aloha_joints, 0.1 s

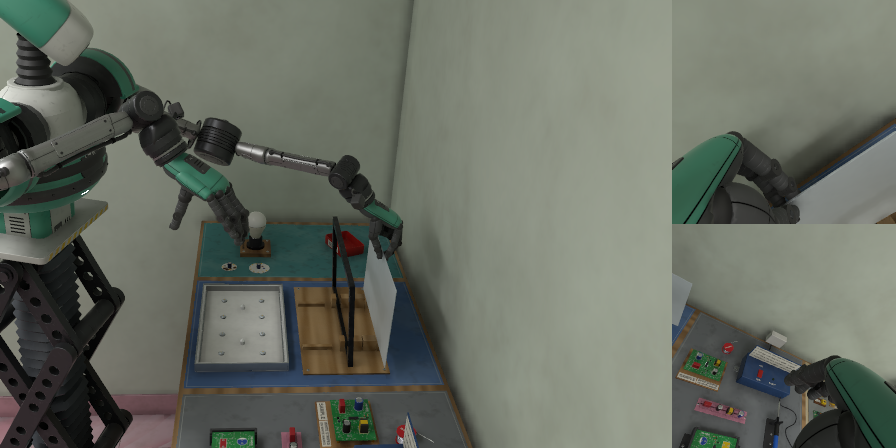R joints 108 72 -86 127 -103 82 -124, 424 -221 471, 0 0 -100, 100 0 0, 96, tips 15 -12 123, 21 106 124, 4 106 125, -13 107 122, -28 104 102. L joints 63 20 -50 49 30 -62 40, 695 226 235, 0 -1 -100, -96 -27 0, 0, tips 15 -41 124, 24 -52 126, 6 -52 125, -10 -42 56, -22 -41 51. Torso joints 421. Base. Camera 779 -1264 1015, -12 89 -43, 98 17 7
[1.097, 0.345, -0.881, 0.849, 0.518, -1.090, 0.693, 0.00, 0.015, -0.041, 0.124, 0.024, -0.052, 0.126, 0.006, -0.052, 0.125, -0.010, -0.042, 0.056, -0.022, -0.041, 0.051, 1.891, 1.251, -1.510, 2.218, -1.806, 1.435, -2.162, 1.00, 0.015, -0.012, 0.123, 0.021, 0.106, 0.124, 0.004, 0.106, 0.125, -0.013, 0.107, 0.122, -0.028, 0.104, 0.102, 0.421, 0.000, 0.000, 0.000]

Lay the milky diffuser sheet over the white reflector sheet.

[1.172, 0.380, -0.894, 0.920, 0.572, -1.198, 0.686, 0.00, 0.020, -0.073, 0.106, 0.019, -0.034, 0.118, 0.005, -0.036, 0.116, -0.011, -0.043, 0.056, -0.021, -0.041, 0.051, 1.891, 1.252, -1.510, 2.220, -1.806, 1.434, -2.162, 1.00, 0.015, -0.012, 0.123, 0.021, 0.106, 0.124, 0.004, 0.106, 0.125, -0.013, 0.107, 0.122, -0.028, 0.104, 0.102, 0.421, 0.000, 0.000, 0.000]
